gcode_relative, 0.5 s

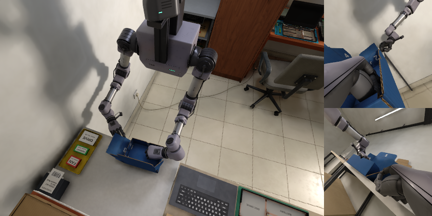R 414 -160 807, 50 61 -61, 39 48 79, 0, tips 33 78 94, 26 106 123, 5 40 64, -11 37 59, -27 36 54. L 451 59 834, 5 -33 -94, -16 93 -33, 0, tips 21 -44 81, 20 -47 124, 5 -44 74, -11 -40 66, -27 -37 60. Base. Camera 769 242 1921, -51 -18 -84, -35 94 1

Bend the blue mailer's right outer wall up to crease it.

T1 G91 G1 X17.2 Y18.6 Z30.1 A-10.3 B8.1 C11.6 S0.0
T1 M100 (index) 0.3 4.1 -1.6
T2 M100 (index) 0.0 -1.2 0.1
